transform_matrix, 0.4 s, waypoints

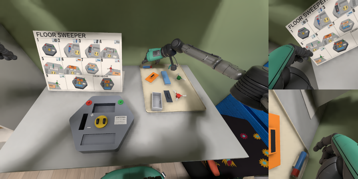R 737 -192 59, 59 -4 -81, 7 100 1, 52, tips 15 1 124, 15 92 125, 6 44 74, -10 40 66, -21 39 59. L 420 315 285, 0 0 -100, -100 -1 0, 96, tips 15 12 123, 21 -106 124, 4 -106 125, -13 -107 122, -28 -104 102. Base. Head -7 37. Camera 170 -11 449, 65 -10 -75, -12 -99 2
right matrix: -0.807 0.075 0.585 0.737 0.066 0.997 -0.035 -0.192 -0.586 0.010 -0.810 0.059; gripper: 0.052; thumb: 0.015 0.001 0.124; index: 0.015 0.092 0.125; middle: 0.006 0.044 0.074; ring: -0.010 0.040 0.066; little: -0.021 0.039 0.059
left matrix: 0.009 -1.000 0.000 0.420 -1.000 -0.009 -0.001 0.315 0.001 0.000 -1.000 0.285; gripper: 0.096; thumb: 0.015 0.012 0.123; index: 0.021 -0.106 0.124; middle: 0.004 -0.106 0.125; ring: -0.013 -0.107 0.122; little: -0.028 -0.104 0.102
base: 0.000 0.000 0.000
head: -0.120 0.652

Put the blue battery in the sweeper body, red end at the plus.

right matrix: -0.806 0.075 0.587 0.748 0.066 0.997 -0.036 -0.186 -0.588 0.010 -0.809 0.026
